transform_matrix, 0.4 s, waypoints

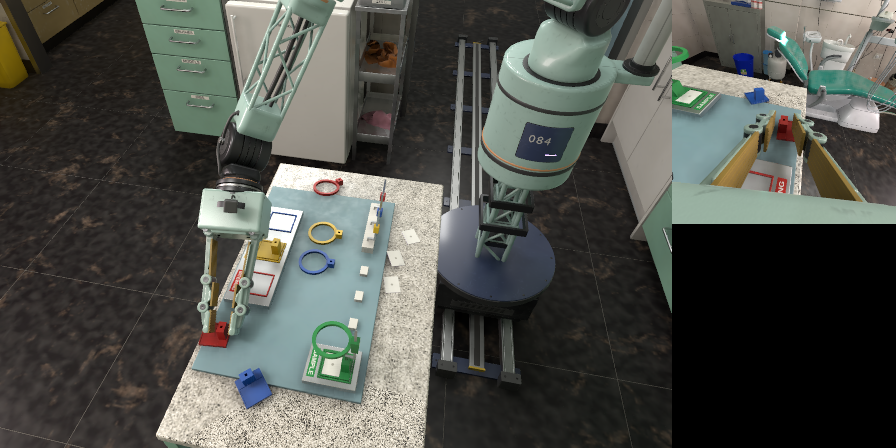R 875 -645 45, 84 10 -53, 11 -99 0, 34. Base. Camera 1276 -342 788, -67 -15 -73, -21 98 0
matrix: 0.527 0.110 0.843 0.875 0.055 -0.994 0.096 -0.645 0.848 -0.004 -0.530 0.045; gripper: 0.034
base: 0.000 0.000 0.000

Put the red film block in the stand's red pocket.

matrix: 0.528 0.107 0.842 0.876 0.055 -0.994 0.092 -0.645 0.847 -0.002 -0.531 0.044; gripper: 0.000
